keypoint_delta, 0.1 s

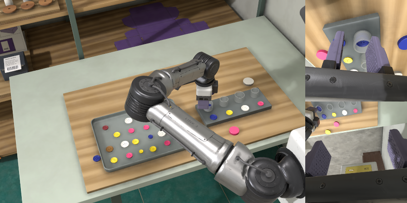R 343 663 1155, 0 100 0, 95 0 32, 94. L 132 1039 1022, 0 100 0, 10 0 100, 38. Base. Camera 1949, -4 71 70, 100 5 0

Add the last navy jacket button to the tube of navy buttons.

R500500500 L454497478497501500501501500 B500500500
